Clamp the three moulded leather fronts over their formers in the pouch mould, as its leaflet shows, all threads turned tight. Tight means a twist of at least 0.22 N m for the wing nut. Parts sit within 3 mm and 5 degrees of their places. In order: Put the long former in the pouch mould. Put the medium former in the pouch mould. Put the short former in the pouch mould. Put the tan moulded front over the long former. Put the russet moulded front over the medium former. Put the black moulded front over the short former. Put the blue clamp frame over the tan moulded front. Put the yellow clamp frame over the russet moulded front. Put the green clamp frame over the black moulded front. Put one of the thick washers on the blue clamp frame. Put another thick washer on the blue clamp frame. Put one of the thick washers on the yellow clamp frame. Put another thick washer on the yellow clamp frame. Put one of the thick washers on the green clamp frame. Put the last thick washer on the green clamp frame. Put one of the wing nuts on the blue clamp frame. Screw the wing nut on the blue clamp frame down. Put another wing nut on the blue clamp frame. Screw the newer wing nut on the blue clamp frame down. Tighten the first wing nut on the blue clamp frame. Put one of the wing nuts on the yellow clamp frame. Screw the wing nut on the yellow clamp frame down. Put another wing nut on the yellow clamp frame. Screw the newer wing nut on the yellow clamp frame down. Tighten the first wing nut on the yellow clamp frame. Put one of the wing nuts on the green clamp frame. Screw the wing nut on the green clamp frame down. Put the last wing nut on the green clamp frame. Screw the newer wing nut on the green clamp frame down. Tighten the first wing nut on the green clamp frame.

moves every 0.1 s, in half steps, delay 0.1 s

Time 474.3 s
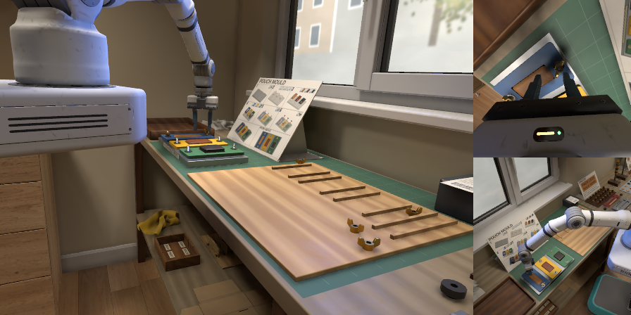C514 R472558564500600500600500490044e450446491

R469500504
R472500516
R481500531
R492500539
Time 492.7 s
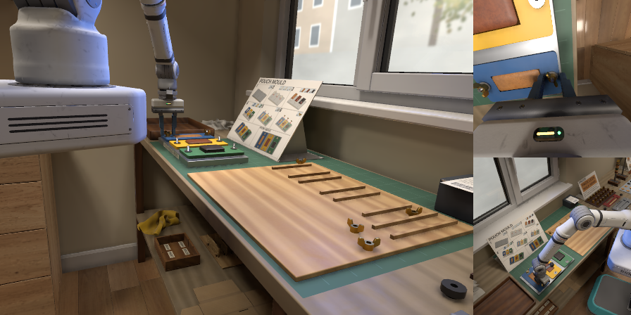C514 R441561552500600500406500465031e434433490

R501494498500500500494
R505470494500496500500
R512448481500490500500
R531452453500476500500
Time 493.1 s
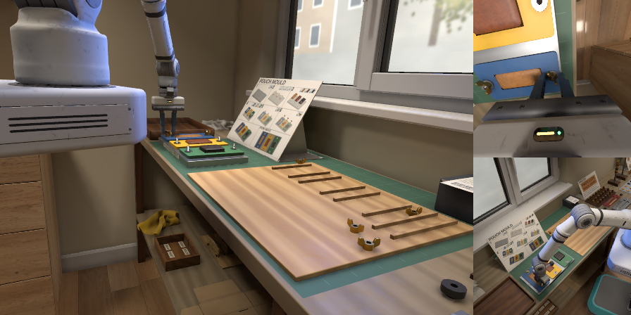C514 R441559551500600500407500464027e434431489

R550474425500460500500
R561490411500452500500
R564496408500450500500
R561498408498450499500
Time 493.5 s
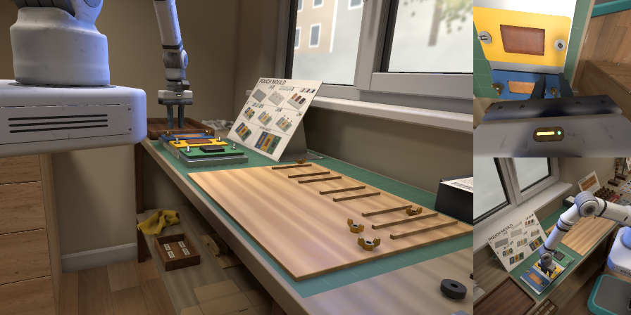C514 R450552538500600501418501442025e439419482

R563500409498450499500
R563500409498450499500
R563500409500450500500
R561500408500450500500
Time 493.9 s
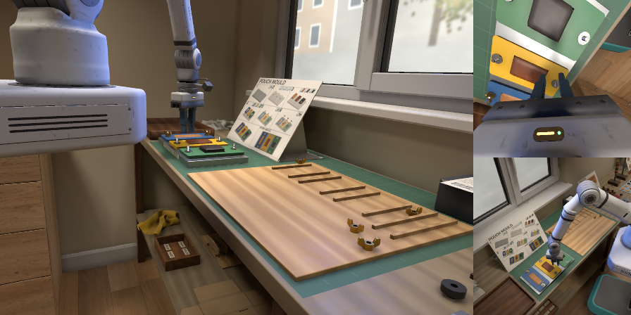C514 R465552516500600501448501414025e449412475

R562500407498450499500
R564500408498448499500
R563500409498448499500
R563500409498450499500
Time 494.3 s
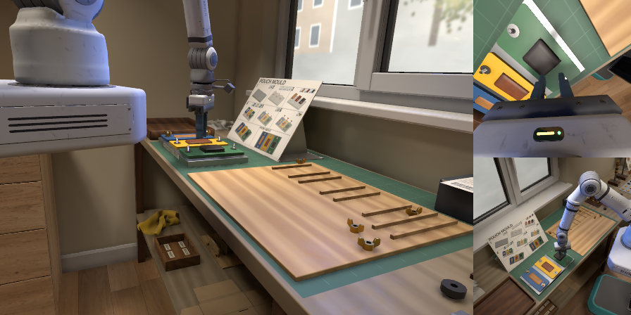C514 R477552497500600501483501402025e459407466

R561500408498450499500
R561500408499450502500
R563500409500450500500
R564500408498450499500
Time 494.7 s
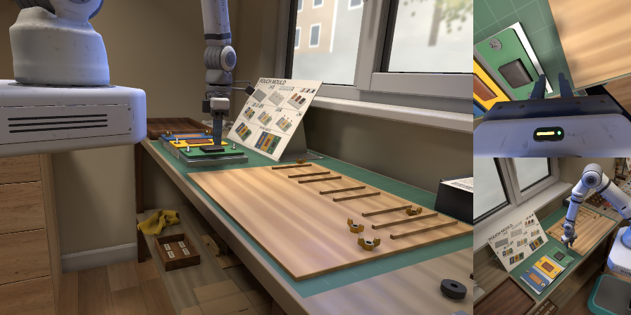C514 R489552480499600501514501401025e471405457

R562500407498450499500
R563500409498448499500
R563500409498448499500
R564500408498450499500
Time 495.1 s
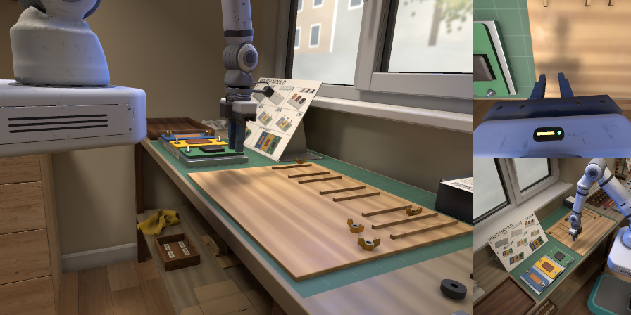C514 R503552458499600501553501415025e482404444

R562500407498450499500
R562500407498450499500
R563500409498450499500
R564500408500448500500
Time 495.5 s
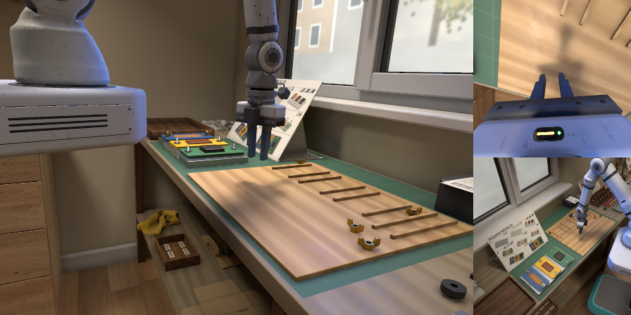C514 R516552439500600500580501439025e492404430

R564498408500448500500
R564498408498450499500
R563500409498450499500
R563500409498450499500
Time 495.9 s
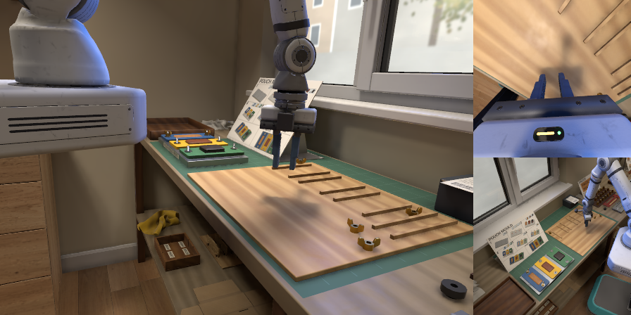C514 R529552419499600501596501472025e498405415

R564500408498450499500
R564500408498450499500
R564500408498448499500
R561504408498450499500
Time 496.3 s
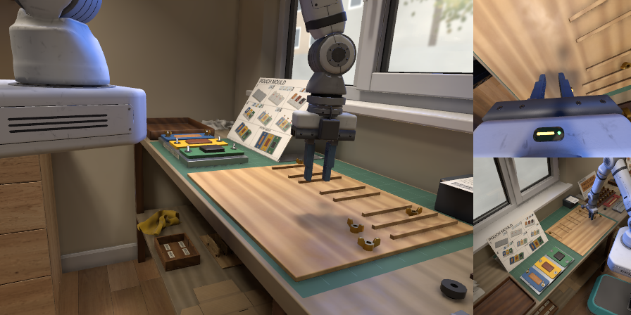C514 R542552400499600500600500508025e503408401

R557508413498452499500
R545520431498462499500
R533528454500476500500
R516522477500488500500
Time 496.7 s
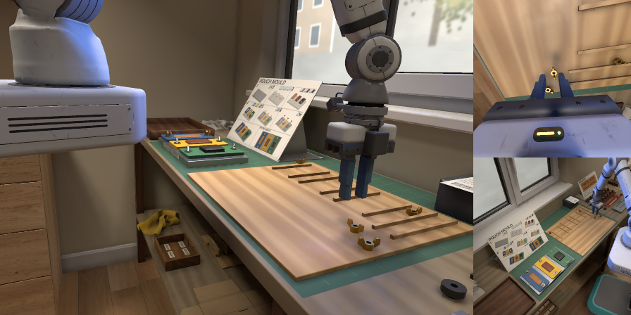C514 R553555384500600500592500538025e507414390

R506508492
R500500500
hold
hold
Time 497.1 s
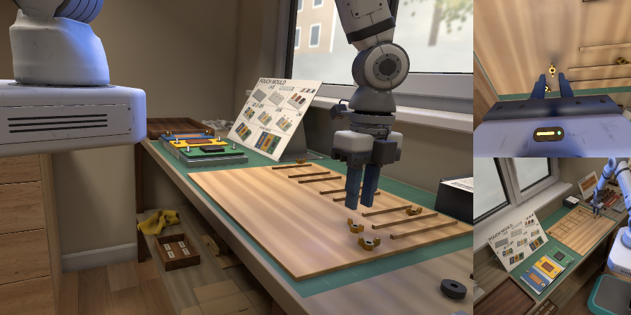C514 R554557382500600500591500542025e509417388

hold
R500518500
R500538500
R500546500
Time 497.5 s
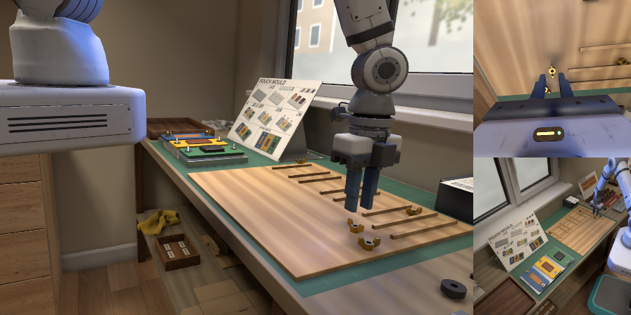C514 R554560382500600500591500541025e510418388

R500538500
R500528500
R500518500
R500510500
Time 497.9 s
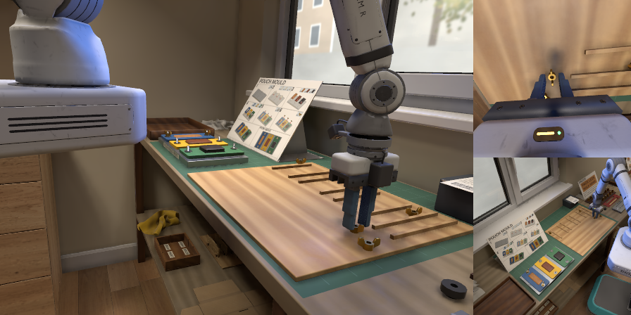C514 R554567382500600500591500541025e513424387

hold
hold
R500498500500500500474
hold
hold
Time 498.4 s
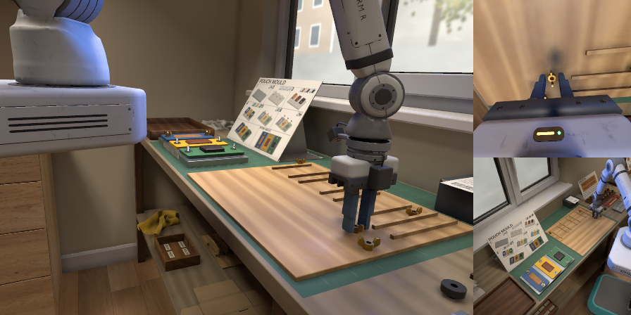C514 R554568382500600500591500541025e514425387

R500500500
hold
hold
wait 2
R500468500
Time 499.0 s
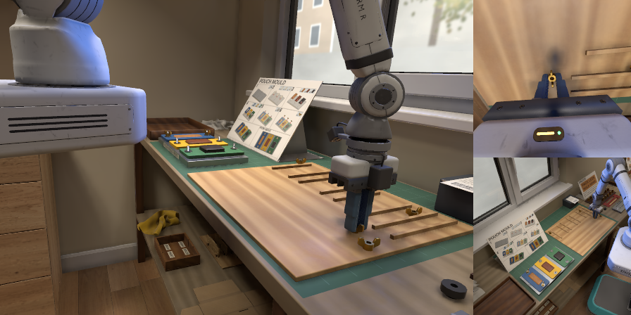C514 R554568382500600500591500541015e514425387

R498434503
R488410516500504500500
R474410533500506500500
R459428557499508502500
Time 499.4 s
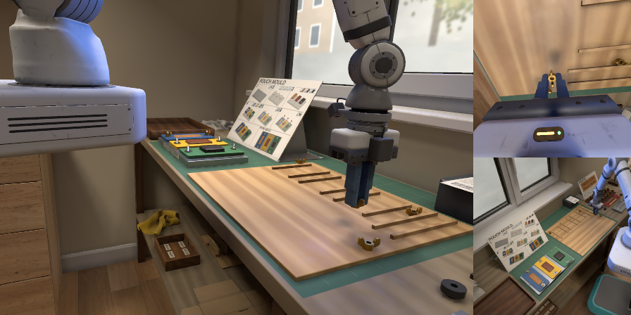C514 R553554384500600500592500540015e509416389

R445452574499508502500
R438476586500508500500
R436492589502508501500
R436498589502508501500
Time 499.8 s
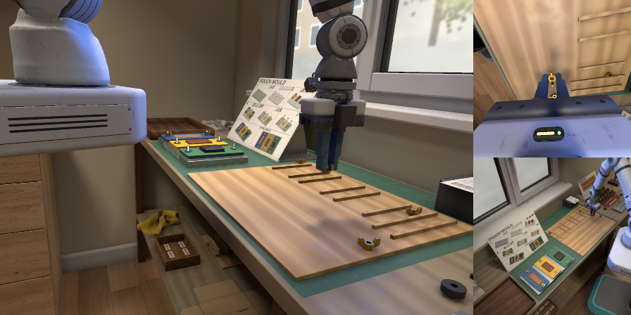C514 R541545400500600499594500534015e500404398

R436500589502508501500
R433500590500508500500
R433500590500508500500
R436500589502506501500
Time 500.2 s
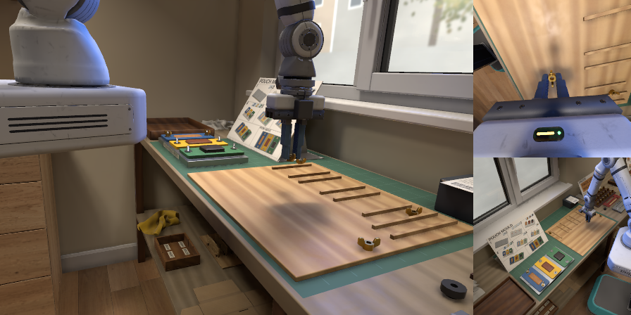C514 R528545419500600499596500529015e495400411

R436500589502506501500
R433500590502508501500
R433500590502508501500
R436500589502508501500
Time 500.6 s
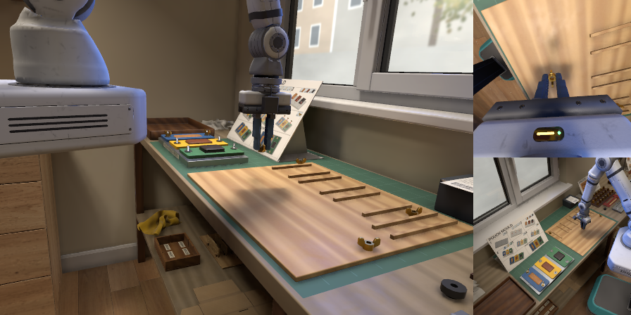C514 R514545438500600499597500524015e488398425

R437500591502508501500
R435500591502508501500
R433498590500508500500
R435498591500508500500
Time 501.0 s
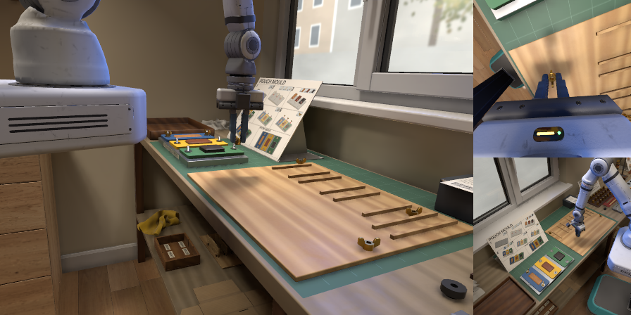C514 R501545456500600499598500518015e480398438

R435500591502508501500
R435500591502508501500
R435500591502508501500
R435500591502508501500
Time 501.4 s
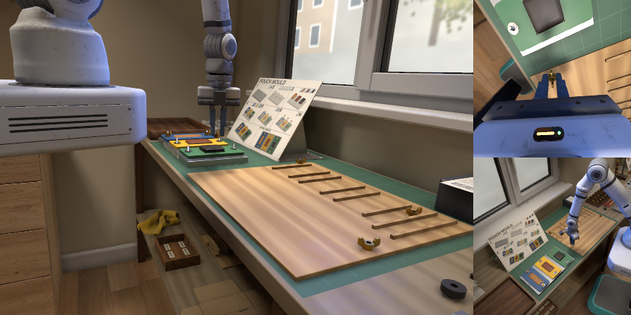C514 R489545473500600499599500513015e469398450

R436500589502508501500
R436498589502508501500
R435498591500508500500
R435500591500508500500
